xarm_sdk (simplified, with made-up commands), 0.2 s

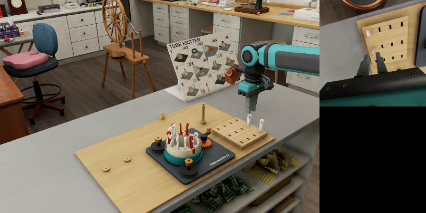R 510 -59 108, -1 0 -100, 5 100 0, 19. Camera -82 839 674, 71 -54 -46, -62 -78 -5
arm.set_servo_cartesian([510.1, -59.1, 108.2, 179.8, -0.4, 176.9])
arm.set_gripper_position(147)

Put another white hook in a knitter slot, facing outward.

arm.set_servo_cartesian([510.0, -58.2, 97.2, 179.8, -0.4, 176.9])
